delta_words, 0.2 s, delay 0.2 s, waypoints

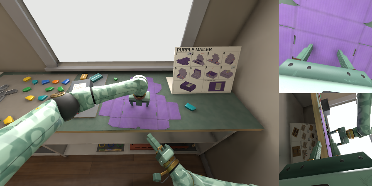R 51 531 200, -60 0 80, 0 -100 0, 30. L 1 517 402, 1 97 24, 100 0 -6, 81. Base. Head 0 46. Camera 1336, 0 72 69, 100 0 0

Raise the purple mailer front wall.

R down 4 tipaway 0 L down 2 tipaway 0 B500500500
